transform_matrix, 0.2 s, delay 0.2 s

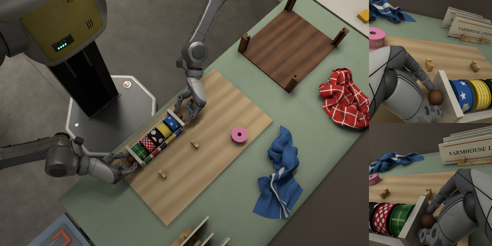R 493 -127 59, 2 76 -65, 100 1 5, 16, tips 15 28 134, 17 73 135, 7 48 73, -11 45 66. L 491 120 56, -5 -77 -63, -100 -1 9, 16, tips 15 -28 134, 17 -74 135, 7 -47 76, -11 -44 68. Base. Camera 798 -164 1093, -25 24 -94, 69 72 0
right matrix: -0.042 0.999 0.024 0.493 0.645 0.009 0.764 -0.127 0.763 0.047 -0.645 0.059; gripper: 0.016; thumb: 0.015 0.028 0.134; index: 0.017 0.073 0.135; middle: 0.007 0.048 0.073; ring: -0.011 0.045 0.066
left matrix: 0.077 -0.996 -0.048 0.491 -0.635 -0.012 -0.772 0.120 0.769 0.090 -0.633 0.056; gripper: 0.016; thumb: 0.015 -0.028 0.134; index: 0.017 -0.074 0.135; middle: 0.007 -0.047 0.076; ring: -0.011 -0.044 0.068
base: 0.000 0.000 0.000

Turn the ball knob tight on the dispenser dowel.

right matrix: -0.291 0.929 0.228 0.491 0.635 0.009 0.772 -0.127 0.715 0.370 -0.593 0.058; middle: 0.007 0.048 0.076; ring: -0.011 0.044 0.070
left matrix: 0.315 -0.915 -0.253 0.493 -0.639 -0.007 -0.769 0.119 0.702 0.404 -0.587 0.055; gripper: 0.017; middle: 0.007 -0.047 0.079; ring: -0.011 -0.044 0.071
